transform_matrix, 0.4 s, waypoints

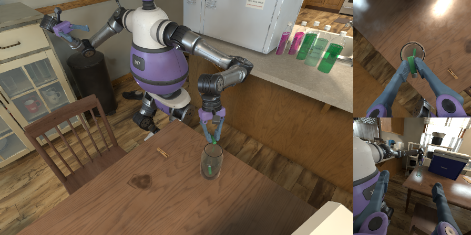R 415 -104 1192, -28 96 -7, 96 27 -11, 100. L 346 689 975, 16 28 -95, 87 -49 0, 11. Camera 795 942 1546, -52 -52 -68, -69 72 -2
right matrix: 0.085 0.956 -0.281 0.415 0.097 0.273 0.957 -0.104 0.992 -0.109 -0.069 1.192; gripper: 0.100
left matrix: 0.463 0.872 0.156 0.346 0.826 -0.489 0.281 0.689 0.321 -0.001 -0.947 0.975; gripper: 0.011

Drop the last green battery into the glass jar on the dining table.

right matrix: 0.085 0.956 -0.282 0.415 0.097 0.273 0.957 -0.104 0.992 -0.108 -0.069 1.192
left matrix: 0.461 0.873 0.160 0.352 0.824 -0.488 0.288 0.700 0.329 -0.001 -0.944 0.971; gripper: 0.000
